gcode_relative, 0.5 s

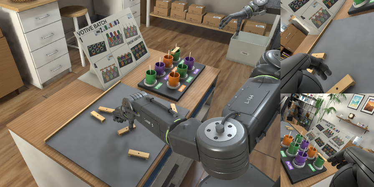R 520 -256 187, -3 44 -90, 59 73 34, 81, tips 13 -10 103, 18 89 104, 3 90 105, -11 90 102, -24 88 86. L 378 499 48, 0 0 -100, -100 6 0, 42, tips 12 -12 105, 20 -67 105, 6 -66 105, -8 -34 55, -18 -33 50. Base. Camera -129 807 662, 63 -46 -62, -59 -81 1

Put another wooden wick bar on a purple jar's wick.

T2 G91 G1 X0.7 Y-1.5 Z-1.8 A0.0 B0.0 C0.0 S39.3
T2 M100 (thumb) -0.1 -2.1 0.8
T2 M100 (index) 0.0 2.0 0.0
T2 M100 (middle) 0.0 2.5 0.0
